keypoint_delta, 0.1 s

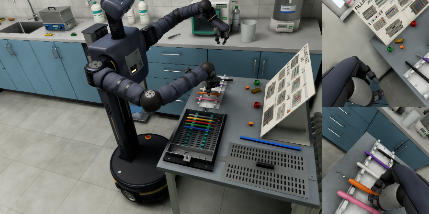R 165 781 1086, -1 100 -3, 38 3 92, 0, tips 15 37 125, 16 58 126, 6 44 66, -10 41 59, -22 41 53. L 276 624 1354, 0 100 1, -86 0 51, 6, tips 15 -32 124, 15 -62 125, 7 -43 74, -10 -41 66, -22 -39 59. Base. Camera 1707, -8 61 79, 99 13 0

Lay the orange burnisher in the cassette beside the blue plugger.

R497484489498500502501500500t501508498i501492498m500501499r499501499l500500500 L500500500495499502503499498t500500500i500500500m500500499r500500500l500500500
